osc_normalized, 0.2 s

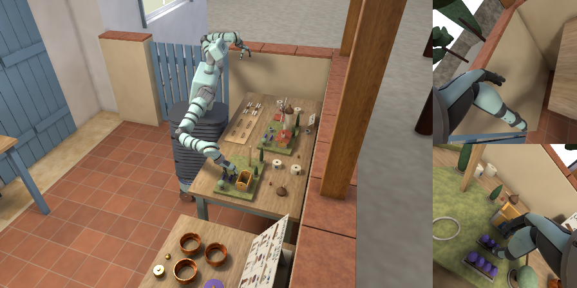R 281 -706 61, 3 6 -100, 96 -27 1, 27, tips 13 20 104, 20 59 105, 5 59 105. L 315 405 311, 1 -2 -100, -74 -68 1, 81, tips 13 10 103, 20 -89 104, 6 -90 105. Base. Camera 399 -1949 1231, -12 79 -60, 99 12 -4

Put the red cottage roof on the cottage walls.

[-0.006, -0.008, 0.202, 0.000, 0.000, 0.000, 0.32, 0.000, 0.000, 0.000, 0.000, 0.000, 0.000, 0.000, 0.000, 0.000, 0.190, -0.195, -0.070, -0.093, -0.028, -0.124, -0.96, 0.000, -0.037, 0.012, -0.001, 0.038, 0.013, 0.000, 0.019, 0.000, 0.000, 0.000, 0.000]
